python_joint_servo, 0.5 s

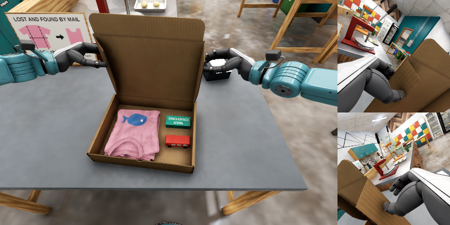R joints 87 55 -101 99 58 6 103, 576 -113 246, 6 96 -26, 100 -6 0, 31, tips 15 24 124, 21 70 126, 4 69 125. L joints 94 55 -110 78 16 33 148, 599 202 247, -6 -96 -26, -100 6 0, 31, tips 15 -23 124, 21 -69 125, 4 -70 125. Torso joints 310. Base. Head 0 52. Camera 142 0 559, 62 0 -79, 0 -100 0
right.servo_j([1.524, 0.954, -1.759, 1.730, 1.014, 0.101, 1.802])
right.gripper.move(0.031)
right.move_thumb(0.015, 0.024, 0.124)
right.move_index(0.021, 0.070, 0.126)
right.move_middle(0.004, 0.069, 0.125)
left.servo_j([1.642, 0.962, -1.923, 1.362, 0.272, 0.576, 2.588])
left.gripper.move(0.031)
left.move_thumb(0.015, -0.023, 0.124)
left.move_index(0.021, -0.069, 0.125)
left.move_middle(0.004, -0.070, 0.125)
torso.move(0.310)
base.move(0.000, 0.000, 0.000)
head.move(0.001, 0.908)

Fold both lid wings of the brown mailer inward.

right.servo_j([1.547, 0.991, -1.796, 1.754, 1.001, 0.125, 1.816])
right.gripper.move(0.033)
right.move_thumb(0.015, 0.022, 0.124)
left.servo_j([1.643, 0.968, -1.930, 1.322, 0.264, 0.621, 2.598])
left.move_thumb(0.018, -0.024, 0.124)
left.move_index(0.021, -0.068, 0.125)
